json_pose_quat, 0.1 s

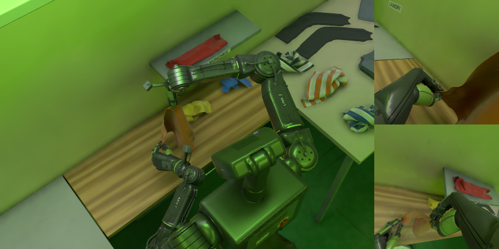R 501 -62 1129, -15 13 -98, 88 -44 -19, 0, tips 15 32 124, 23 47 124, 6 45 125, -10 43 56, -22 41 51. L 491 24 936, 79 -44 -43, -51 -85 -7, 0, tips 14 -38 125, 24 -48 125, 6 -49 126, -10 -43 56, -22 -42 51. Base. Camera -325 439 2433, 46 -31 -83, -62 -79 -5
{"right": {"position": [0.501, -0.062, 1.129], "rotation": [0.093, -0.849, -0.519, 0.030], "gripper": 0.000, "thumb": [0.015, 0.032, 0.124], "index": [0.023, 0.047, 0.124], "middle": [0.006, 0.045, 0.125], "ring": [-0.010, 0.043, 0.056], "little": [-0.022, 0.041, 0.051]}, "left": {"position": [0.491, 0.024, 0.936], "rotation": [0.115, 0.809, -0.244, 0.523], "gripper": 0.000, "thumb": [0.014, -0.038, 0.125], "index": [0.024, -0.048, 0.125], "middle": [0.006, -0.049, 0.126], "ring": [-0.010, -0.043, 0.056], "little": [-0.022, -0.042, 0.051]}, "base": [0.000, 0.000, 0.000]}

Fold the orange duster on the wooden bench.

{"right": {"position": [0.497, -0.057, 1.122], "rotation": [0.097, -0.832, -0.546, 0.012], "thumb": [0.016, 0.045, 0.120], "index": [0.021, 0.041, 0.122], "middle": [0.005, 0.040, 0.121], "ring": [-0.011, 0.043, 0.056], "little": [-0.021, 0.041, 0.051]}, "left": {"position": [0.490, 0.050, 0.943], "rotation": [0.118, 0.806, -0.307, 0.492], "thumb": [0.017, -0.057, 0.119], "index": [0.021, -0.041, 0.122], "middle": [0.005, -0.040, 0.121], "ring": [-0.011, -0.044, 0.055], "little": [-0.021, -0.041, 0.051]}}
